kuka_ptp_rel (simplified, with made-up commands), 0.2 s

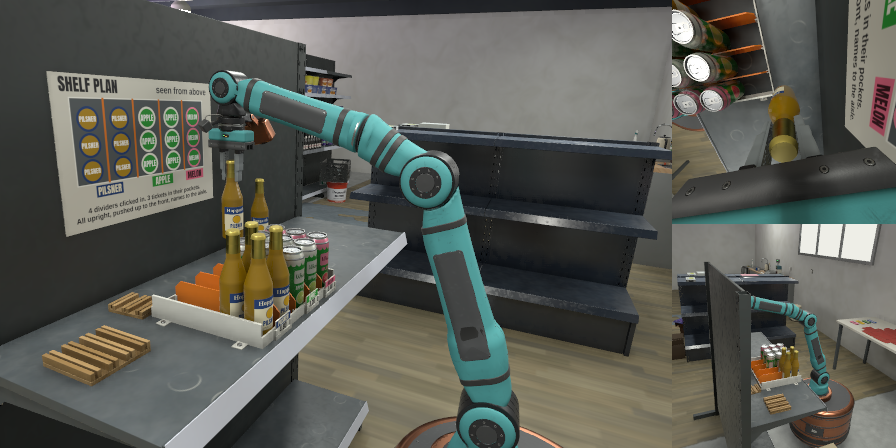R joints -1 15 61 0 104 90, 779 7 256, 0 0 -100, 100 1 0, 29. Base. Camera 98 1011 460, 34 -90 -26, -93 -36 4

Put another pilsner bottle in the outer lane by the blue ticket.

PTP_REL {A1 -4.30, A2 -1.20, A3 0.60, A4 -0.23, A5 0.62, A6 -0.55}
GRIP(18.6)
